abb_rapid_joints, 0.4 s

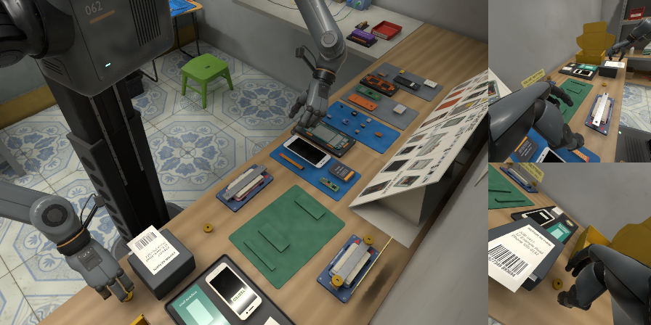R joints -44 66 -27 122 -29 -35 92, 290 -335 70, 3 0 -100, 99 -17 3, 42, tips 16 18 124, 26 76 124, 6 76 125, -13 40 66. L joints 44 87 -70 107 137 -45 -45, 429 264 187, -37 -28 -88, -61 79 0, 38, tips 17 -9 124, 27 -83 125, 6 -44 75, -13 -40 67. Torso joints 860. Base. Camera 682 -429 819, -35 57 -75, 84 54 2
T_ROB_R: MoveAbsJ [-44.0,66.2,-26.8,122.0,-29.3,-34.7,92.2], vmax, fine, tool0;
T_ROB_R: g_MoveTo 41.8;
T_ROB_R: Set_thumb [16.4,17.7,124.0];
T_ROB_R: Set_index [26.2,76.1,124.4];
T_ROB_R: Set_middle [5.6,75.8,125.0];
T_ROB_R: Set_ring [-13.1,40.3,66.4];
T_ROB_L: MoveAbsJ [44.3,87.4,-70.5,106.7,137.0,-44.9,-45.1], vmax, fine, tool0;
T_ROB_L: g_MoveTo 37.8;
T_ROB_L: Set_thumb [17.1,-9.1,123.7];
T_ROB_L: Set_index [26.9,-83.2,124.9];
T_ROB_L: Set_middle [5.6,-43.6,74.5];
T_ROB_L: Set_ring [-13.1,-40.3,67.0];
Set_torso [860.1];
Set_base [0.0,0.0,0.0];

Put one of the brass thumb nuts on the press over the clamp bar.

T_ROB_R: MoveAbsJ [-43.7,65.5,-27.2,121.2,-29.9,-34.4,92.3], vmax, fine, tool0;
T_ROB_R: g_MoveTo 41.7;
T_ROB_R: Set_index [26.0,76.2,124.8];
T_ROB_R: Set_middle [5.6,74.8,124.1];
T_ROB_R: Set_ring [-13.1,40.3,66.5];
T_ROB_L: MoveAbsJ [44.4,87.5,-70.4,106.8,137.0,-45.0,-45.0], vmax, fine, tool0;
T_ROB_L: Set_thumb [17.2,-9.0,123.7];
T_ROB_L: Set_index [26.4,-83.4,124.8];
T_ROB_L: Set_middle [5.6,-44.0,74.2];
T_ROB_L: Set_ring [-13.1,-40.3,67.1];
Set_torso [858.6];
